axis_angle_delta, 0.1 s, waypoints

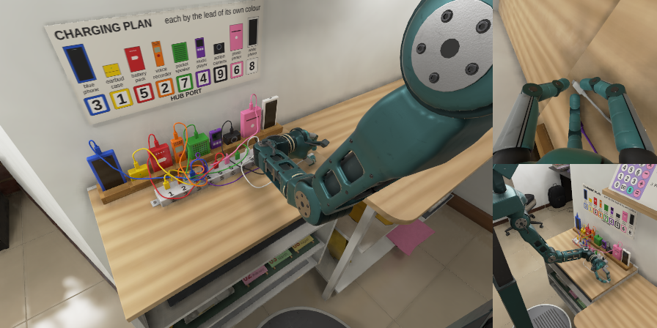R 466 -293 20, 7 -73 -68, -6 68 -73, 21, tips 0 -19 153, 16 9 152, -16 9 152. Base. Camera 10 283 592, 61 -42 -67, -55 -83 1

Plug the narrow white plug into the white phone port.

position: 0.0 0.0 -0.2; rotation: -0.39 -0.70 -0.59 0.8; gripper: 1.2; thumb: 0.0 0.6 -0.1; index: -0.4 -0.2 0.0; middle: 0.4 -0.2 0.0
base: 0.0 0.0 0.0
